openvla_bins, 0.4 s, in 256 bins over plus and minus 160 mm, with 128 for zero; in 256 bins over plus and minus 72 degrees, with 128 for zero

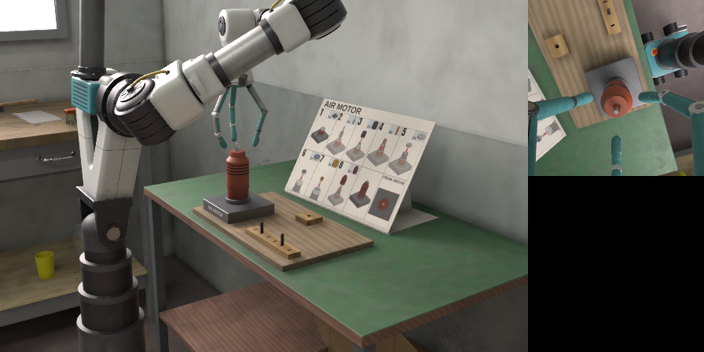R -68 -90 1633, 0 95 30, -96 -8 28, 77, tips 0 -45 200, 39 21 199, -39 23 200. Camera 1424, 0 -96 -30

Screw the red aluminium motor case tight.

128 121 126 128 128 128 112 128 128 128 128 128 128 128 128 128
